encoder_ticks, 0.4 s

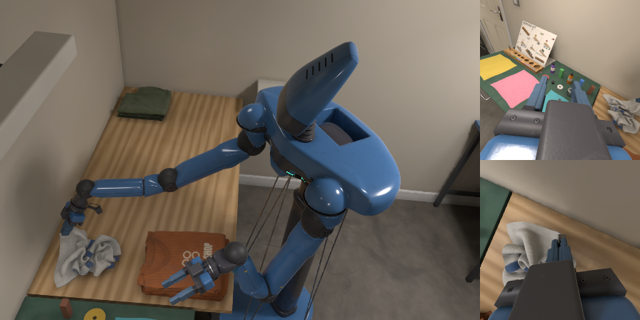R joints 17 55 39 11 -66 -23, 802 -394 104, 50 4 -86, 7 -100 0, 5. L joints -6 16 143 -6 -86 2, 578 189 375, 96 0 -28, 1 -100 0, 49. Torso joints 626. Base. Camera 802 797 1479, -42 -62 -66, -87 48 10
2241,2673,2493,2178,1297,1786,5,1984,2236,3675,1984,1075,2073,49,626,0,0,2048

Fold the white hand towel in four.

2241,2675,2479,2179,1307,1783,7,1985,2224,3673,1984,1088,2074,49,667,0,0,2048
